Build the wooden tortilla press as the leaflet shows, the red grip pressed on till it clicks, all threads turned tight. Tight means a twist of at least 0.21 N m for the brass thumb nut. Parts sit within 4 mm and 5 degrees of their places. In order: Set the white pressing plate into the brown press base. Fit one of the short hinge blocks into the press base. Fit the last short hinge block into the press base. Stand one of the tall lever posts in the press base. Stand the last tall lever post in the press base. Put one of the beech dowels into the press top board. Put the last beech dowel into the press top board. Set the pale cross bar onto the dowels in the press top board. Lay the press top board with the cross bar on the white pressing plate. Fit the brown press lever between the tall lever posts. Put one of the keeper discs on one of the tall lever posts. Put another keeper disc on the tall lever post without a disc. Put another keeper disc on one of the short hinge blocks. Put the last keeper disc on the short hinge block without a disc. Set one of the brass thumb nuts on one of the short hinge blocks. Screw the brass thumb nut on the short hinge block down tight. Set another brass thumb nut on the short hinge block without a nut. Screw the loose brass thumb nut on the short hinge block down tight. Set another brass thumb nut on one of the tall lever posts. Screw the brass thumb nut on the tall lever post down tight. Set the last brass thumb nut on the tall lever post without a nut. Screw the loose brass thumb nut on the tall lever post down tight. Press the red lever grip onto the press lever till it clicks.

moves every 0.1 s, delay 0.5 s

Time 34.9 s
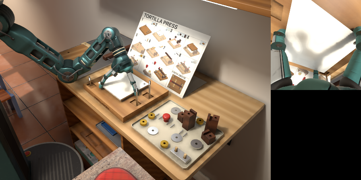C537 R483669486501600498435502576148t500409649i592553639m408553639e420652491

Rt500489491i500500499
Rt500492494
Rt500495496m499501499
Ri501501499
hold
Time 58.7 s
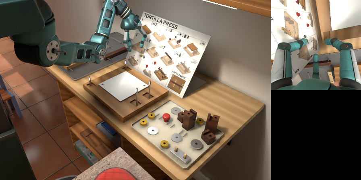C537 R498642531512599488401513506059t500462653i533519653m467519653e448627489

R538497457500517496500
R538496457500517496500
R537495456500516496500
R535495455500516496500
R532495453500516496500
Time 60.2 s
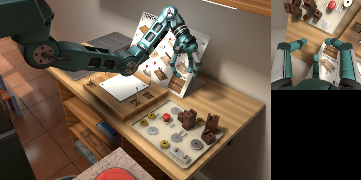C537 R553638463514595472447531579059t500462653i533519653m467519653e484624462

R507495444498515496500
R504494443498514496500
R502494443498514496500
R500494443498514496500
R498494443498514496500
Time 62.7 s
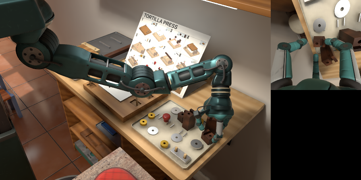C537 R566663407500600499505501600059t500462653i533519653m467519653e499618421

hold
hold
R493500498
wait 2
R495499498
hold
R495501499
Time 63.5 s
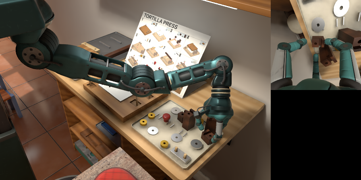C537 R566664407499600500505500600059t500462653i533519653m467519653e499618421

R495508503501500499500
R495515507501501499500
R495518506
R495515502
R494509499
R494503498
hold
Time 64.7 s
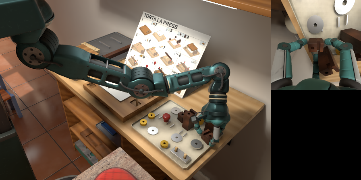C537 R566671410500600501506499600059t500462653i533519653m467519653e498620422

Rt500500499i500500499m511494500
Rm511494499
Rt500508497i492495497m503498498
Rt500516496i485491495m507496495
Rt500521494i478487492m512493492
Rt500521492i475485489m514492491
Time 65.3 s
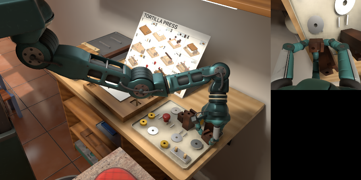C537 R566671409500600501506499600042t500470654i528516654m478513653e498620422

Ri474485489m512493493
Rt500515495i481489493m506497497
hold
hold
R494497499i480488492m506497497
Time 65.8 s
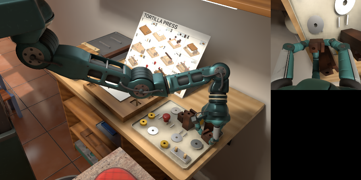C537 R566671409500600501506499600034t500472653i528516653m487508650e498620422

R494490499e507474506
R494482499e507466506
R494475498e507461506
R493475498e507462506
R494478498e507462506
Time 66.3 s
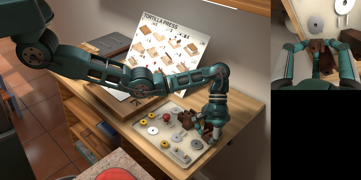C537 R566671410500600501506499600034t500472653i528516653m486508650e498620422

R494486499e507463506
hold
hold
Rm506498497
Rm506498497
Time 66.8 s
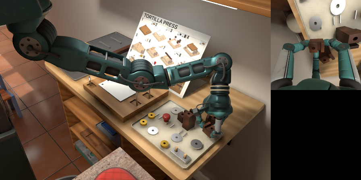C537 R566661410500600501506499600034t500472653i528516653m486508650e498613422

R494498498m506498497
R497499496501503496500m506498497
R503501491503510489500m506498497
R509503484505519481500m506498497
R514502477508527473500m506498497
R515499471510533468500m506498497
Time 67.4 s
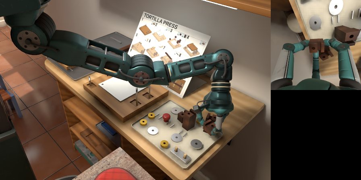C537 R566659410500600501506499600034t500472653i528516653m486508650e498608422

R512495466512535467500m506499497
R507489466513536467500m506499497
R503483470513536467500m506499497
R503477483513534469500m506499498
R509472509513528472500t500517493i478487491m508498497
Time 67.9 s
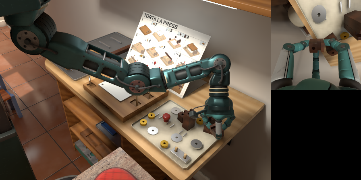C537 R572660404525597504528489595034t500472653i528516653m486508650e494616418

R513468532513524475500t500519493i477486490m510497496
R512467544514523476500t500520492i476485490m511496495
R507467546516523477500t500516494i481488492m507499497
R500468546519523478500i481488493m506500498
R493470547521523478500i481488493m506500498
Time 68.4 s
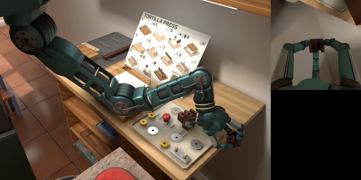C537 R578652390574567490559444558034t500472653i528516653m486508649e483631411

R486473548524524479500i481488493m506500498
R480478548526523481500i480487492m507500498
R475482548528523483500t501517494i478486491m509499497
R471487547529522485500t501519493i476485490m511497495
R468492546529521488500t501520492i475485489m512497494
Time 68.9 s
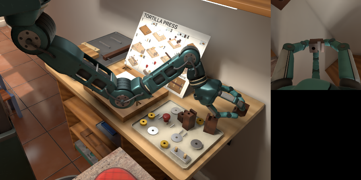C537 R584634410587537468543411515034t500472653i528516653m486508650e482632424

R466496544529520491500i475485489m512497494
R464499542529518493500i475485489m512497494
R463503542528516495500t501520492i475485489m512497495
R464508542526513498500t501520492i475485489m512497495
R467511542523508502500t501520492i475485489m512498495
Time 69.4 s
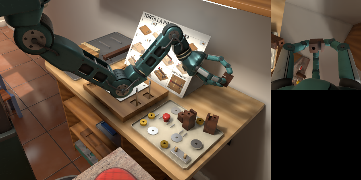C537 R574623435580529447508408461034t500472653i528516653m487508650e478633440

R470517542519502505500t501519493i477486490m510499496
R472521542516498507500t501520492i475484489m512498495
R472522542515496508500t501517494i480487492m507500497
R470520541514496509500i479487491m508500497
R467519540514496510500t501516494i480487492m507500497
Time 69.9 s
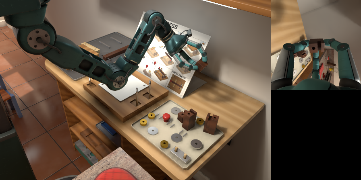C537 R556624459567549444481439423034t500472653i528516653m487508650e472633452

R465518539513496511500t501516494i481488492m506501497
R463517537512496512500t501517494i479487491m508500497
R461517535511496513500t501519493i477485490m510499496
R459515533511496513500t501520492i475484489m512498495
R457514532510496514500t501520492i475484489m512498495
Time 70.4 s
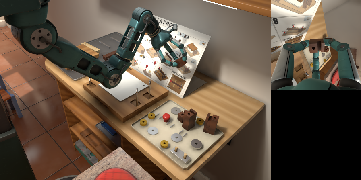C537 R541635482560571463488462408034t500472653i528516654m486508650e466635457

R455513530509496514500t501520492i475484489m512498495
R453512528508496515500t501519493i477485490m509499496
R452510525508496515500t501518493i478486490m509500497
R453508522507496515500t501519493i477485490m509499497
R455506519506497514500t501517494i479486491m507501498
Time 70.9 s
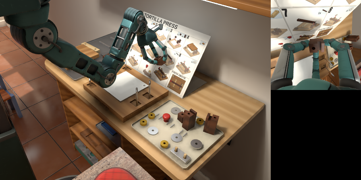C537 R521644502545588483500481402034t500472653i528516654m487508650e460637460

R462505515504497512500t501516494i480487491m507501497
R473504510503498509500t501515494i481488492m506502498
R483503506502499506500t501515494i481488492m506502498
R490501502t501515494i481488492m506502498
R495500500501499502500t501515494i481488492m506502498
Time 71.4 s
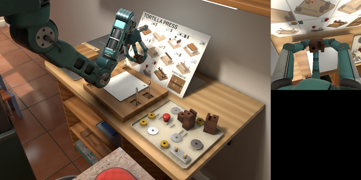C537 R497650518521598499510496401034t500472653i528516654m486508650e454639462

Rt501515494i481488492m506502498
R499500499t501515495i481488492m506502498
Rt501515495i481488492m506502498
Rt501515495i481488492m506502498
Rt501515494i481488492m506502498
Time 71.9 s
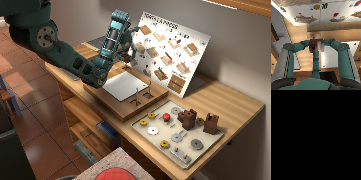C537 R484652523507600504513503401035t500472653i528516654m486508650e451640463

Rt501515495i481488492m506502499
Rt501515495i481488492m506502499
R500501499499500500500t501515495i481488492m506502499
R501502500498500501500t501515495i481488492m506502498
R501502500498499501500t501515495i481488492m506502498
R501503499499499501500t501515495i481488492m506502498
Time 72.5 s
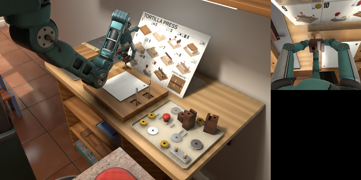C537 R484652524506600504514503401035t500472653i528516654m486508650e451640463

R500505499t501515494i481487492m506502498
R499506499t501515494i481487492m506502498
Rt501515494i481487492m506502498
Rt501515495i481488492m506502498
Rt501515495i481488492m506502498
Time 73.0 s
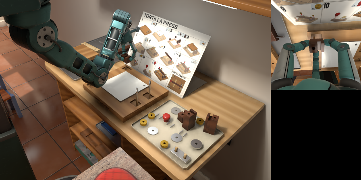C537 R484653524505600502514501401035t500472654i528516654m486508650e452640464

Rt501515495i481488492m506502498
R500504498t501515495i481488492m506502499
R500514498t501515495i481487492m506503499
R500522498t501515495i481487492m506503499
R501523498t501515495i481488492m506503498
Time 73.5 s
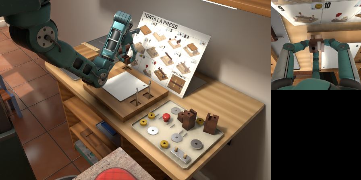C537 R484654524505600502514501401035t500472653i528516654m486508650e452640463

R501517498t501515495i481488492m506502498
R500510498500500498500t501515495i480487492m506502498
R499505499t501517494i478486490m508502497
R498503499500500500500t501518493i476485489m510500496
R498502499500500502500t501520492i475484488m512500495
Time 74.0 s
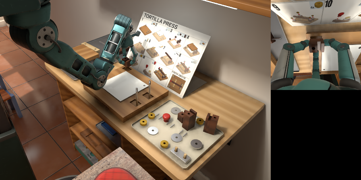C537 R485659524504600502514501401035t500472654i528516654m486508651e450642461

R496502499500500504500t501520492i475484488m512500495
Rt501520492i475484488m511500495
Rt501518493i477485489m509501497
R499500498500500499500t501515495i481487492m505503499
R500500498500500497500t501516494i480487491m506503498
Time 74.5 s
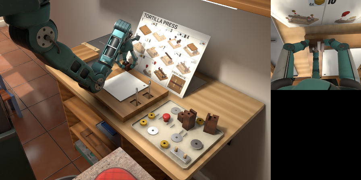C537 R485664524506600502515501401034t500472654i528516654m486508650e449644459

R501501499500500496500t501516494i480487491m506503498
R500502499500500498500t501516494i480487491m507502498
R499503499500500501500t501516494i480487491m507502498
R498503499t501516494i480487491m507503498
R499502499t501516494i480487491m507503498
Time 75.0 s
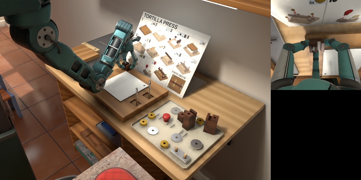C537 R484665524503600502514502401034t500472653i528516654m486508650e449644459

Rt501516494i480487491m507503498
R499501498t501516494i480487491m507503498
Rt501516494i480487491m507503498
Rt501516494i480487491m507503498
Rt501510497i487492496m504502499
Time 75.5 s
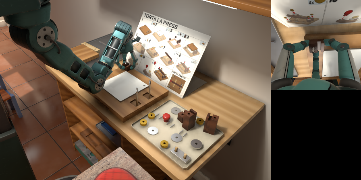C537 R485666524505600502514501401035t500472654i528516654m486508650e448644459

Rt500502500i498499500m501500500
Rt500499500i501500500m499500500
Rt500499500i501501500m499501500
Rt500498499i501501499m498501500
Rt500498499i502501499m497502500
R499500499t500494499i505503499m489506501
Rt500491499i508504499m484509502
Rt500493500i505503500m486508502
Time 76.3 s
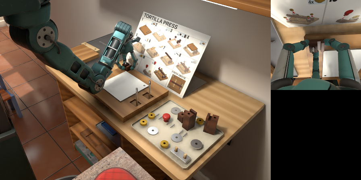C537 R485666524505600502514501401038t500470654i530517654m485508650e448644459

Rt500497500i501500500m491505502
Ri497498500m495503501
hold
hold
hold
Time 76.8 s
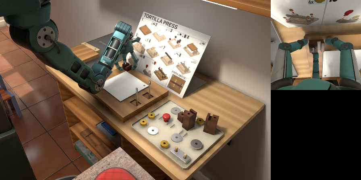C537 R485666524505600502514501401056t500462653i536521653m474515651e448644459

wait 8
R499499499
hold
hold
hold
hold
hold
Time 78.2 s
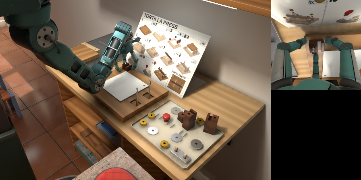C537 R485666524505600502514501401061t500461653i534519653m467519653e448644459

R499499498
R498495498e507488506
R499487499e507480506
R499480499e507473506
R499474498e508470507
R498473498e509470507
R499476499e508471507
R499478499e508471507
R499479499e508471506
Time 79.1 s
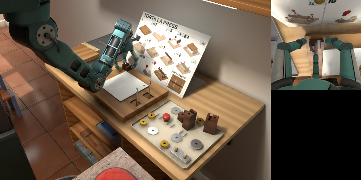C537 R485663524504600502514501401061t500461653i534519653m467519653e448642459

R498478498e508471506
R498479498e508471506
R499478498e508471506
R499479499e508471506
R499481499e507472505
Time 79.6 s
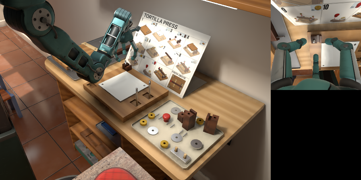C537 R485650524505600502514501401061t500461653i534519653m467519653e449630459

R499488499e506476504
hold
R498500498
hold
hold
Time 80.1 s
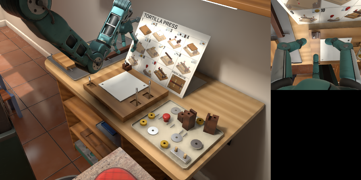C537 R485639524505600502514501401061t500461653i534519653m467519653e449618459

hold
R508502490500499500500
R519506481500497500500
R530510471500496501500
R536512466500496501500
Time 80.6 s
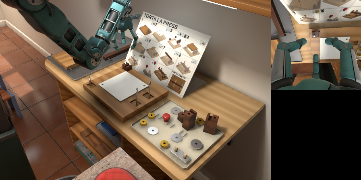C537 R484636524505600502514501401061t500461653i534519653m467519653e448614458

R539513463499496500500
R539513463499495500500
R539513463500495500500
R539513463500495501500
R538513462499496501500
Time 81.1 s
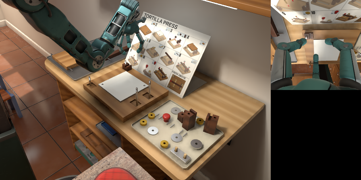C537 R494639516504600502518501402061t500461653i534519653m467519653e451615455

R537513460499496500500
R532513458500495500500
R528513455500495500500
R523512453500495500500
R520512450499496500500
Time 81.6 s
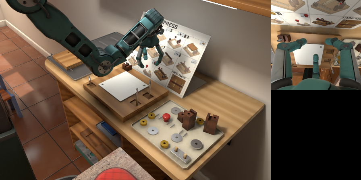C537 R514646498502600501527501404061t500461653i534519653m467519653e461614446

R518513449499496501500
R518513449499495501500
R518513450500495500500
R517512450500496500500
R514511454499496500500
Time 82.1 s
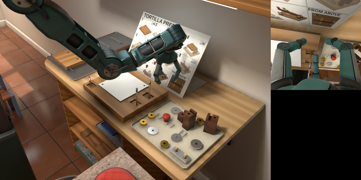C537 R530653475502600501535501406061t500461653i534519653m467519653e470611437

R512509461499496500500
R508506472
R504503481500499500500
R500502490
R498500495
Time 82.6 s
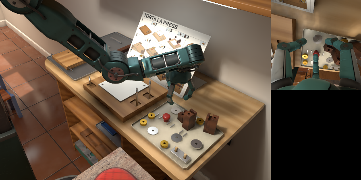C537 R540660449500600501542501409061t500461653i534519653m467519653e477607426

R497500498
hold
R497499499500500500500
hold
hold
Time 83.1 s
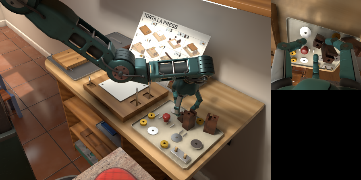C537 R544662438500600500546500411061t500461653i534519653m467519653e482602420

R496499499500500500500
hold
R496498500e513488505
Re513492505
R497499500e513496505
R497500499e513495505
Re513492505
hold
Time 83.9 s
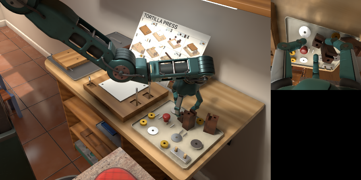C537 R545663438500600500546500411061t500461653i534519653m467519653e483601420

hold
hold
hold
R499503500500497500500t500501500i499499500m501500500
R500507501500494500500
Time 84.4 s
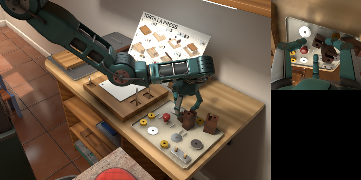C537 R544663438500600500546500411061t500461653i534519653m467519653e483605420

R499512501500494500500
R497516501
R495516500501499500500
R494512499
R494505499
R494500499
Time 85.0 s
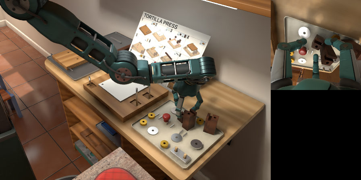C537 R545665438500600500550500414060t500461653i533519653m467519653e484604420

hold
hold
Rt500507500i494497500m505497500
Rt500512500i490494500m510494500
Rt500513500i489494500m511494500
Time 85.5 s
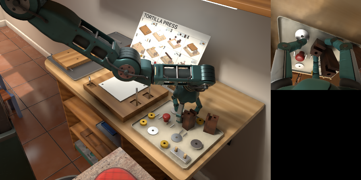C537 R546672439499600500552501415059t500462653i533519653m467519653e487601420

Rt500513500i492495500
Rt500513500i500500499m500500499
Rt500506499i495497498m505497498
Rt500501498i489494496m511494496
Rt500504495i482490493m518490493
Rt500510493i476486489m524486489
hold
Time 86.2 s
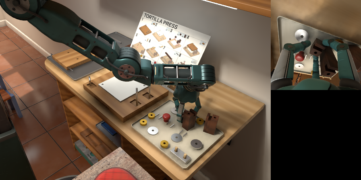C537 R546671438499600500552501415041t500476653i527516654m472516654e487601420

Rt500507497
hold
hold
R493495499
R493489499e512475506
